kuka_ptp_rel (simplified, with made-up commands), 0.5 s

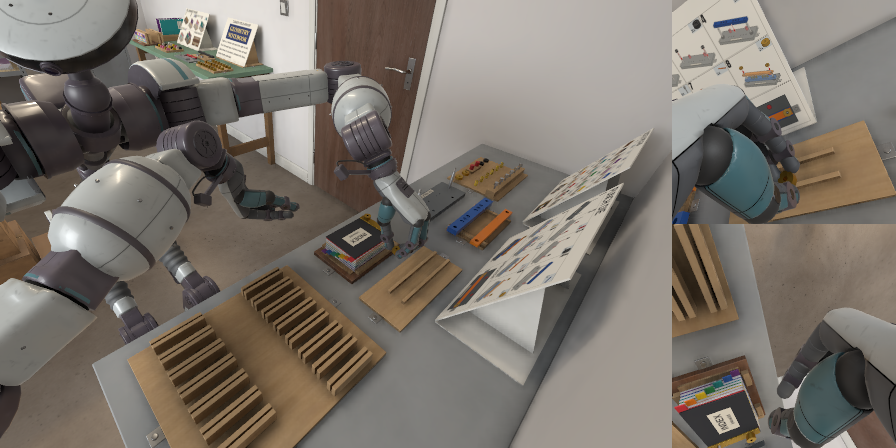R joints 116 21 -75 135 -112 72 80, 496 216 144, 59 74 -33, -56 7 -83, 4, tips 21 41 153, 24 76 154, 9 54 93. L joints 137 69 -97 119 62 -72 63, 732 327 105, 1 0 -100, -99 -14 -1, 8, tips 21 -42 153, 34 -72 154, 9 -70 154. Torso joints 281. Base. Camera 948 -196 584, -47 63 -62, 77 64 6

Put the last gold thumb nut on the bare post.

R: PTP_REL {A1 0.00, A2 0.05, A3 0.03, A4 0.01, A5 0.04, A6 -0.02, A7 -0.03}
L: PTP_REL {A1 -0.99, A2 11.20, A3 1.79, A4 6.09, A5 -0.59, A6 -0.76, A7 -2.54}
L: GRIP(0.0)
